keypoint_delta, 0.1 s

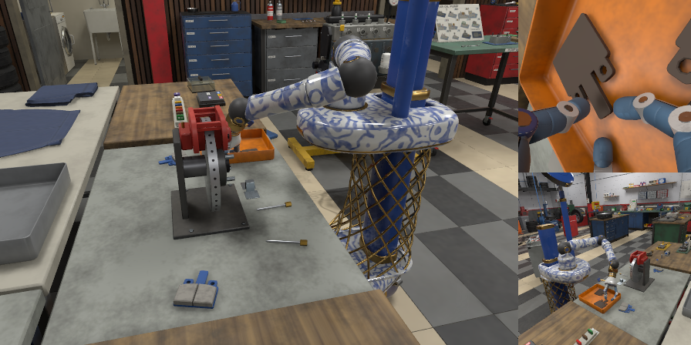R -139 516 1174, -35 73 59, 14 66 -74, 32, tips 0 -23 147, 19 6 143, -26 13 147. Base. Camera 1318, 0 46 89, 100 1 0

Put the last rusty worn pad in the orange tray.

R500504502500493508503509490t500499500i511518506m502502501 B500500500
